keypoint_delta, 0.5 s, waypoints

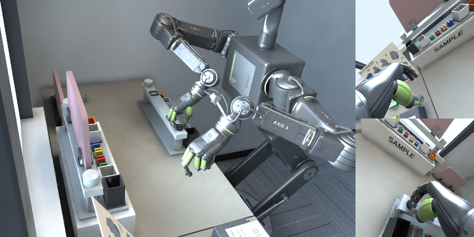R 86 751 1148, 0 100 0, -96 0 -28, 18, tips 11 32 123, 24 66 125, 6 64 125, -10 42 56, -22 42 51. L 127 655 781, 0 100 -1, 89 0 45, 51, tips 15 -14 124, 24 -80 125, 6 -80 125, -10 -41 66, -21 -39 60. Base. Camera 879, 5 53 85, 99 -10 0

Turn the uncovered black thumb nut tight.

R498500498486500486514500517t511537481i497484494m499480490r500501499l500500500 L501500500503500502495500498t500501500i500500500m500500500r500500500l500500500 B500500500
